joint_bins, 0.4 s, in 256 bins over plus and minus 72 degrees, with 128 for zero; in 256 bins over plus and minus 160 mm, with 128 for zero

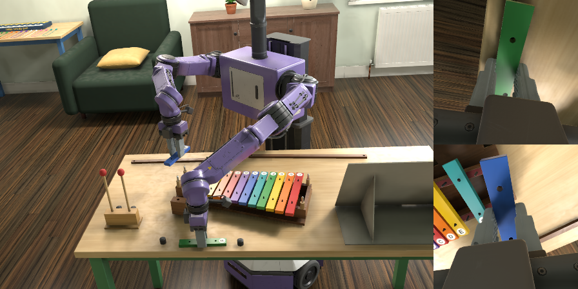R joints 105 2 81 66 -38 -107 76, 531 56 172, -1 0 -100, 36 -93 -1, 25. L joints 99 27 44 45 -29 -82 -11, 655 339 18, -1 0 -100, -67 -74 0, 25. Torso joints 657. Base. Camera 1221 1204 913, -53 -70 -48, -77 64 -8

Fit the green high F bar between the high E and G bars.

116 123 126 128 113 138 117 46 128 128 128 128 128 128 128 46 128 128 128 128
